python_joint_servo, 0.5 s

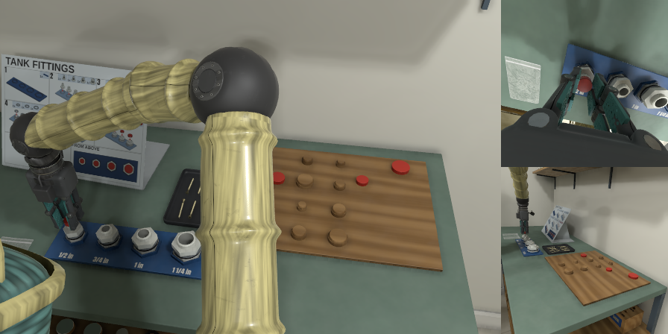R joints 131 -3 60 97 -47 -61 77, 600 249 86, 0 0 -100, -1 -100 0, 23. Torso joints 506. Base. Camera -39 -262 869, 73 11 -67, 14 -99 -1
arm.servo_j([2.284, -0.049, 1.042, 1.693, -0.817, -1.065, 1.346])
arm.gripper.move(0.023)
torso.move(0.506)
base.move(0.000, 0.000, 0.000)

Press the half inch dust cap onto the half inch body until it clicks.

arm.servo_j([2.276, -0.058, 1.032, 1.693, -0.821, -1.050, 1.349])
arm.gripper.move(0.014)
